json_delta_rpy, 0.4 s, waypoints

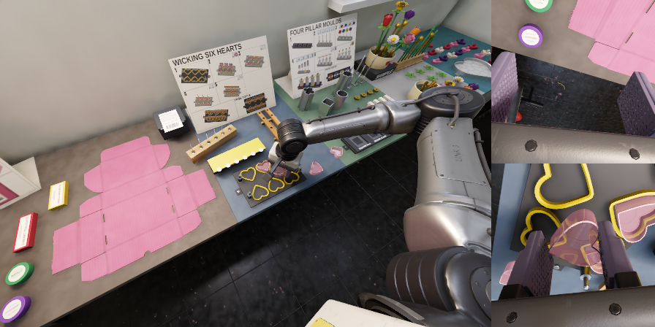R 391 -335 854, 0 0 -100, 90 43 0, 43. L 620 407 1043, 0 0 -100, 0 -100 0, 94. Camera 215 -42 1399, 42 -32 -85, -61 -79 0

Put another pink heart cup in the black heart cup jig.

{"right": {"position": {"x": 57.6, "y": 66.0, "z": -0.1}, "rotation": {"roll": 0.4, "pitch": 0.0, "yaw": -27.2}, "grip": 0.40}, "left": {"position": {"x": 0.1, "y": 0.1, "z": 0.0}}}
